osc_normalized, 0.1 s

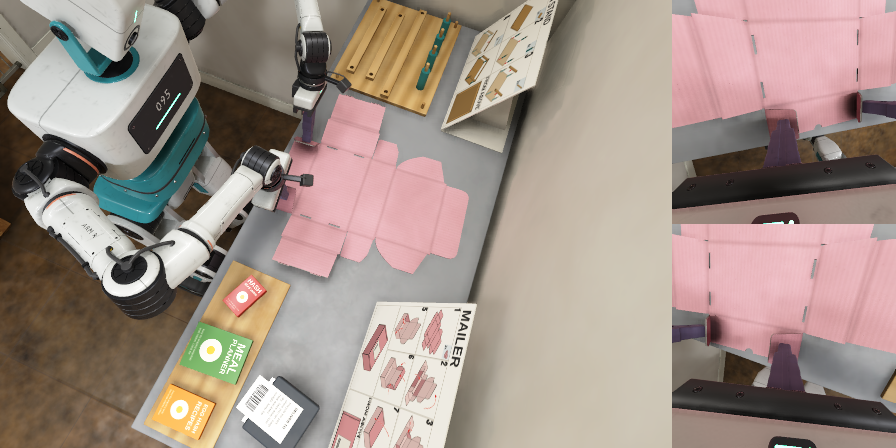R 388 4 53, -1 25 -97, 4 -97 -25, 0. L 381 193 53, 1 -26 -97, 3 -97 26, 0. Base. Camera 629 -389 959, -9 37 -92, 94 34 5

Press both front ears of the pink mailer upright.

[0.011, -0.112, 0.028, -0.025, -0.007, -0.001, 0.98, 0.002, 0.113, 0.026, 0.034, 0.001, -0.001, 1.00, 0.000, 0.000, 0.000]
